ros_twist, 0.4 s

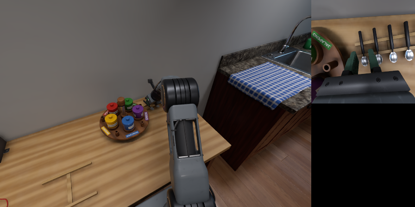R 646 -162 64, 56 10 -82, 17 -99 -1, 28. Base. Camera 15 128 660, 67 -34 -66, -46 -89 0

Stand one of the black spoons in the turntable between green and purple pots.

twist: {linear: {x: 0.055, y: 0.013, z: -0.079}, angular: {x: 0.04, y: -0.26, z: 0.03}}
gripper: {position: 0.028}
cmd_vel: {linear: {x: 0.000, y: 0.000}, angular: {z: 0.000}}
